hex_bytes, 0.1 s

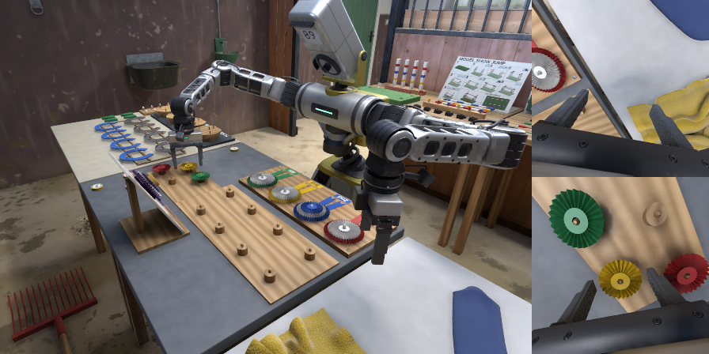R -280 498 1084, 0 100 -1, -96 0 -29, 78. L 209 406 522, 0 100 -1, -6 -1 -100, 95. Base. Camera 537, 0 45 89, 100 0 0

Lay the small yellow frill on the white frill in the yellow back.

8008008008008008007F480080080080080080022E800800800
